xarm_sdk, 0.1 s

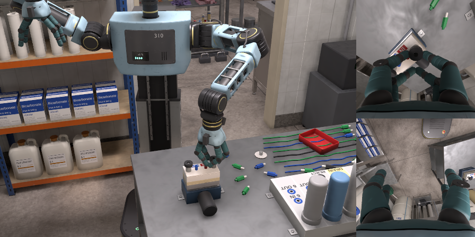R 364 -331 489, 0 0 -100, 0 100 0, 112, tips 19 -66 131, 19 66 131, -19 66 131, -19 -66 131. L 565 226 147, 0 0 -100, 48 88 0, 21, tips 18 19 131, 19 -18 131, -19 -6 127, -19 6 127. Base. Camera 1599 171 908, -86 -4 -50, -3 100 -2
right.set_servo_cartesian([363.8, -330.9, 489.3, 180.0, -0.1, -180.0])
right.set_gripper_position(850)
right.move_thumb(18.6, -65.9, 131.1)
right.move_index(18.6, 65.7, 131.2)
right.move_middle(-18.6, 65.7, 131.2)
right.move_ring(-18.6, -65.7, 131.2)
left.set_servo_cartesian([565.5, 226.3, 147.0, 180.0, 0.1, 151.3])
left.set_gripper_position(161)
left.move_thumb(18.4, 18.9, 130.6)
left.move_index(18.6, -18.4, 131.0)
left.move_middle(-18.6, -5.7, 126.6)
left.move_ring(-18.6, 5.8, 126.6)
base.move(0.0, 0.0, 0.0)

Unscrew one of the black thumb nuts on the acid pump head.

right.set_servo_cartesian([363.2, -331.0, 489.4, 180.0, 0.0, -180.0])
left.set_servo_cartesian([565.5, 239.7, 147.4, 179.9, 0.0, 188.8])
left.set_gripper_position(47)
left.move_thumb(18.2, 4.1, 125.7)
left.move_index(18.6, 5.3, 120.9)
left.move_middle(-18.6, 4.5, 121.6)
left.move_ring(-18.6, -4.4, 121.6)
base.move(-0.1, 0.0, 0.0)
